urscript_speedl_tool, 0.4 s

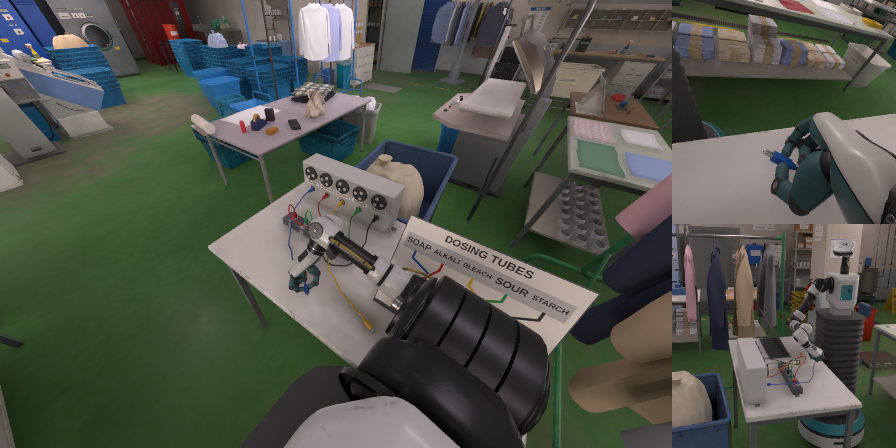R -92 654 368, 12 95 -30, -95 3 -30, 2, tips 18 35 106, 19 58 108, 6 45 62, -10 44 56, -22 42 51. Base. Head -49 44. Camera 1515, 0 70 72, 100 0 0

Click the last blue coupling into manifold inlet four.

speedl(in_tool([-0.023, 0.161, -0.003, -0.08, -0.37, 0.46]), a=5)
rq_move(255)
set_thumb([0.003, 0.008, -0.005])
set_index([0.002, -0.005, -0.003])
set_middle([0.000, 0.000, 0.000])
set_ring([0.000, 0.000, 0.000])
set_little([0.000, 0.000, 0.000])
set_base([0.000, 0.000, 0.000])
set_head([0.00, 0.00])
